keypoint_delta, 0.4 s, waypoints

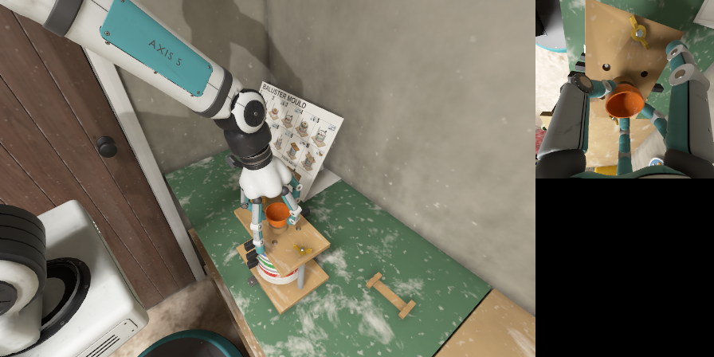R -1 431 376, 22 97 -3, 97 -22 -11, 51, tips 0 -35 146, 90 -29 145, 20 27 146, -19 27 146, -89 -29 145. Base. Camera 645, -4 66 75, 100 6 0

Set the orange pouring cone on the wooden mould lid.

R500504500514496498486502501t500504499i501499499m498497499r502497499l500500500 B500500500
